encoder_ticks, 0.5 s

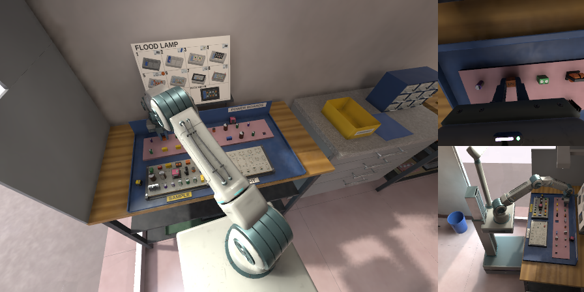R joints -22 60 -6 66 6 55 21, 676 215 837, -1 0 -100, -9 -100 0, 19. Torso joints 524. Base. Head -18 51. Camera -4 127 1530, 60 -19 -78, -31 -95 0
1796,2730,1983,2795,2119,2675,2286,19,524,0,0,2048,1844,2628

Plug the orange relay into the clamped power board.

1803,2681,1982,2829,2116,2690,2278,0,524,0,0,2048,1846,2628
